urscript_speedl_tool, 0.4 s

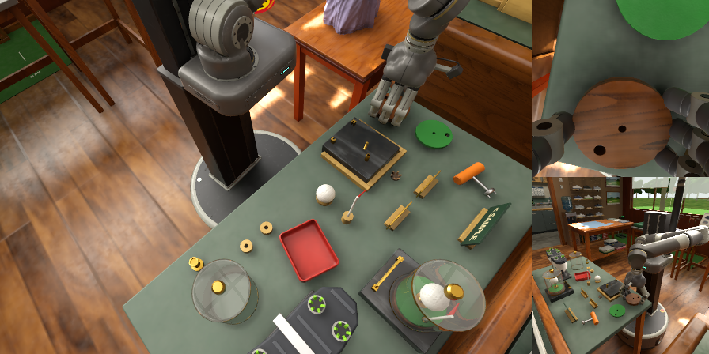R 285 608 536, -1 100 -2, -54 -2 -84, 84, tips 0 -53 176, 30 46 178, 0 54 178, -30 45 178. Base. Camera 1501, -7 88 48, 100 8 0

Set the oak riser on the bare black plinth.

speedl(in_tool([-0.001, 0.033, -0.072, 0.00, 0.01, -0.54]), a=5)
rq_move(139)
set_thumb([0.000, 0.000, 0.000])
set_index([0.000, 0.000, 0.000])
set_middle([0.000, 0.000, 0.000])
set_ring([0.000, 0.000, 0.000])
set_base([0.000, 0.000, 0.000])
